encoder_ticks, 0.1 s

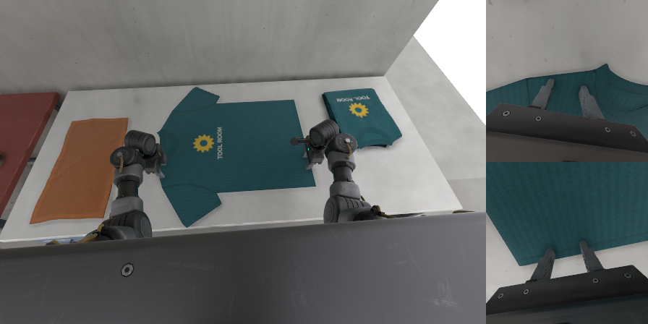R joints 18 3 15 73 -45 -92 -60, 508 -314 821, 0 0 -100, 100 -2 0, 49. L joints 18 3 12 73 -33 -92 -70, 515 312 821, -1 0 -100, 100 -1 -1, 49. Torso joints 916. Base. Camera 114 -5 1593, 47 -4 -88, -7 -100 0
2254,2088,2220,2878,1540,1002,1367,49,2253,2083,2189,2882,1674,1000,1248,49,916,0,0,2048

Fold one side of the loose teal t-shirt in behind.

2253,2091,2214,2872,1542,1010,1368,49,2253,2086,2184,2874,1676,1008,1250,49,916,0,0,2048
